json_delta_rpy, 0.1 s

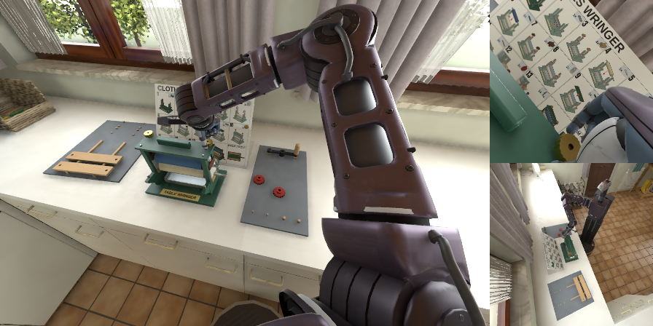R 562 -135 208, -1 0 -100, 88 -47 -1, 20, tips 13 17 104, 13 62 105, 5 36 62, -8 34 55, -18 33 50. Base. Head -28 46. Camera 123 -38 562, 61 -33 -72, -47 -88 0

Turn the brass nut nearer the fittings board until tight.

{"arm": {"position": {"x": -0.2, "y": -1.0, "z": 0.4}, "rotation": {"roll": -0.1, "pitch": -0.6, "yaw": 10.9}, "grip": 0.25}}
